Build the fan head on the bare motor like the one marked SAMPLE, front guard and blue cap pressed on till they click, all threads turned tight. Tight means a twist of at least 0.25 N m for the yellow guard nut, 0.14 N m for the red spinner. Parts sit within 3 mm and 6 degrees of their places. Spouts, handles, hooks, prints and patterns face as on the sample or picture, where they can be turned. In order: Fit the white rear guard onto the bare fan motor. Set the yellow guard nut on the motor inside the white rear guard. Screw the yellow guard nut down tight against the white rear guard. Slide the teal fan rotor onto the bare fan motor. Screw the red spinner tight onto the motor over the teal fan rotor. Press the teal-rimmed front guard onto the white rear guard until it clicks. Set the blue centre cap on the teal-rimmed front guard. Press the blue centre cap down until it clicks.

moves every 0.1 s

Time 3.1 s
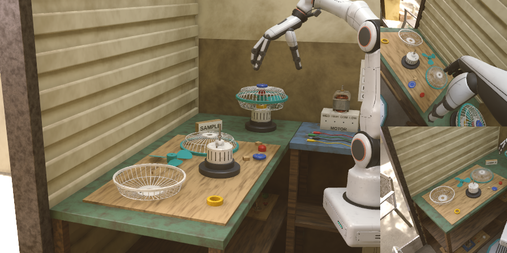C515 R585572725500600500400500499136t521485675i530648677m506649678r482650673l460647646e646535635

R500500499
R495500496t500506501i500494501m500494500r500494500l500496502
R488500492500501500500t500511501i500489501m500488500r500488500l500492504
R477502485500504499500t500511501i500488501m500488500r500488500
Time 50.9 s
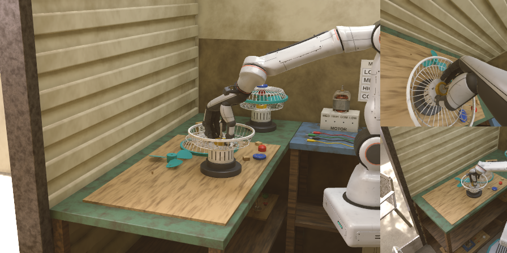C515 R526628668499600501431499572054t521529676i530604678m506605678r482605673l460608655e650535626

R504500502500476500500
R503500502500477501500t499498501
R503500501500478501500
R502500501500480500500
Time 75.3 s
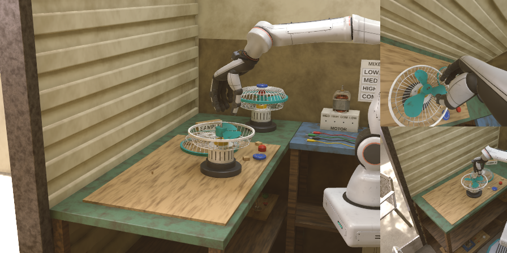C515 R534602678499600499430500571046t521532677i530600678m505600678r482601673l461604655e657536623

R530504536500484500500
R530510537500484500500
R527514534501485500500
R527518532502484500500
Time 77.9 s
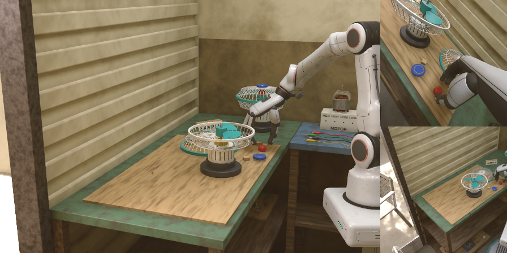C515 R573648727500600501400500496046t521532677i530600678m505600678r482601673l461604655e641538646

R500515499
R500514500
R500511500
R501506499
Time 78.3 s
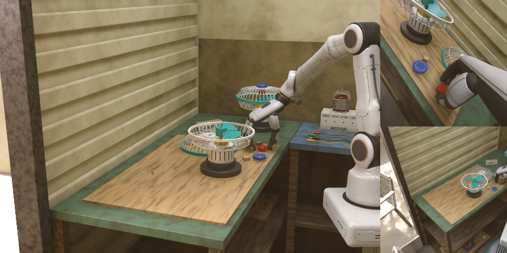C515 R573654727500600501400500496046t521532677i530600678m505600678r482601673l461604655e640538649

hold
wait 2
Rt500507500i500496500m500495500r500495500l500496500
hold
Rm500495500r500495500l500496500
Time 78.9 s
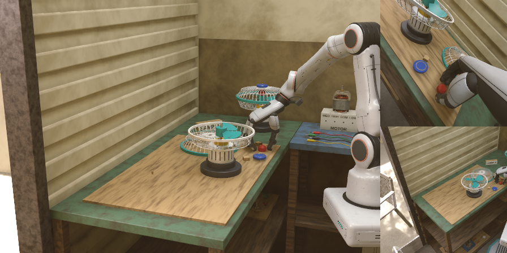C515 R573654726500600501400500496039t521537677i530597678m505597678r482597673l461601655e640538649

Rt500506500i500496500m500495500r500495500l500495500
Rt500505500i500496500m500495500r500495500l500495500
Rt500505500m500495500r500495500l500495500
Rt500506499i500496500m500495500r500495500l500495500
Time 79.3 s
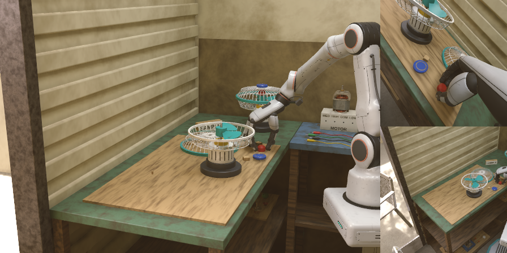C515 R573654726500600501400500496029t521542677i530593678m505591678r482592673l461596655e640538649

Rt500506499i500496500m500495500r500495500l500495500
Rt500501499i500496500m500499500r500495500l500494500
Ri499500500m500499500r500496500l500495500
Rt501511497i499496499m501497499
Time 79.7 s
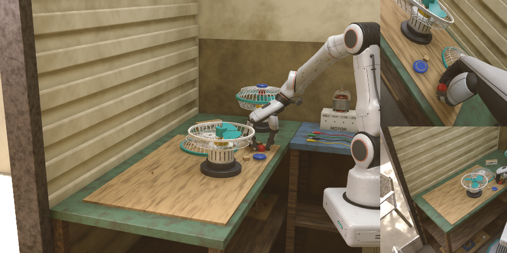C515 R573654726500600501400500496025t521543677i530590678m505589678r482586673l461589655e640538649

Rt502521494i499492497m501494497
Rt503528491i500487496m501492497
Rt502526492
R500496500t501524492i499486496m500491497
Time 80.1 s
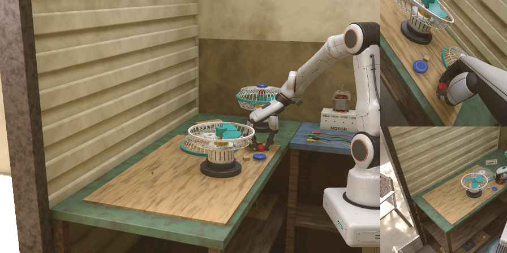C515 R573654726500600501400500496021t523547676i530591678m506589678r482585673l461587655e640538649

R500489500
R500480499500499500500
R499474498500498500500t500520494i499487496
R496467495500495500500t500515496i500489497m501493497
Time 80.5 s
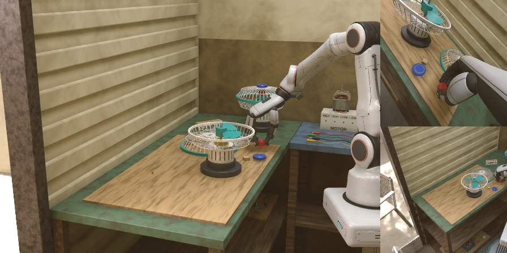C515 R573647726500600501400500495021t522547676i530591678m505589678r482585673l461587655e641538646

R492459489500489500500t500518495i500488497m501492497
R487453483500483499500t500521493i500487496
R483452476500479499500t501524492i499486496m501491497
R478455471499476500500
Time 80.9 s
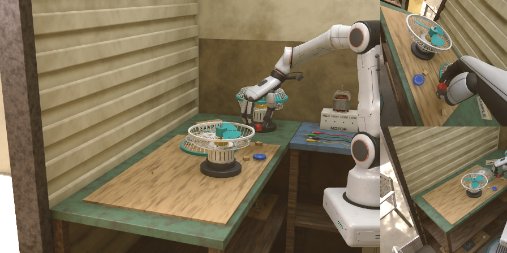C515 R568630721500600502403500476021t522547676i531590678m505589678r482584673l461587655e641537642

R475460467499476500500t500524492i499485496m501489496r500499500l500499500
R472466464499476499500
R469470460498475499500
R467475457498475499500
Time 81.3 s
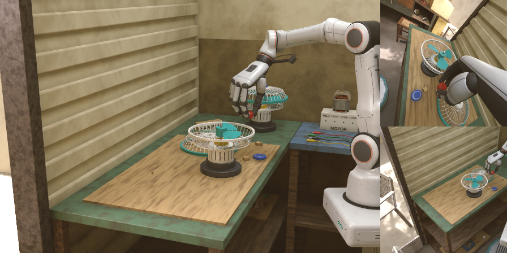C515 R556612704500600502421501439021t522547676i531590678m506589678r482584673l461587655e638537642

R466481456499476500500
R465486455499476500500
R465490454498476500500
R465494455498478500500
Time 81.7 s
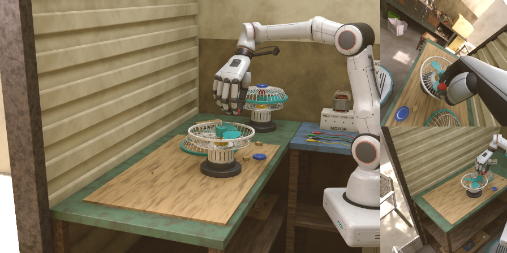C515 R541606685500600502448502415021t522547676i531590678m506589678r482584673l461586655e630539644

R468498459499484500500
R475501466499491501500
R482501475499496501500
R490501485
